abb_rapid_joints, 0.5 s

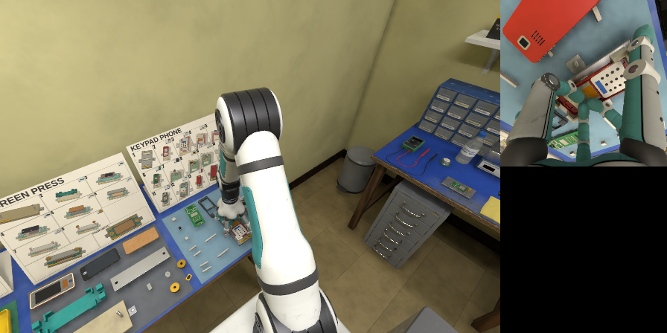R joints 18 38 116 0 25 -110, 498 -139 18, 0 0 -100, -4 100 0, 8, tips 0 -12 129, 102 -33 139, 8 10 129, -6 9 129, -106 -35 135. Torso joints 740. Base. Camera 9 137 850, 58 -43 -69, -60 -80 0
MoveAbsJ [17.7,38.2,116.4,0.4,25.2,-110.2], vmax, fine, tool0;
g_MoveTo 7.6;
Set_thumb [0.0,-12.4,128.8];
Set_index [101.8,-33.1,138.6];
Set_middle [7.9,9.5,129.4];
Set_ring [-6.3,8.7,129.0];
Set_little [-106.0,-34.5,135.0];
Set_torso [740.2];
Set_base [0.0,0.0,0.0];

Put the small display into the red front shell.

MoveAbsJ [17.5,37.7,116.6,0.2,25.5,-109.8], vmax, fine, tool0;
g_MoveTo 21.1;
Set_thumb [0.0,-17.3,133.5];
Set_index [113.1,-36.5,128.7];
Set_middle [9.8,13.6,132.2];
Set_ring [-12.5,16.5,135.0];
Set_little [-113.2,-36.2,129.0];
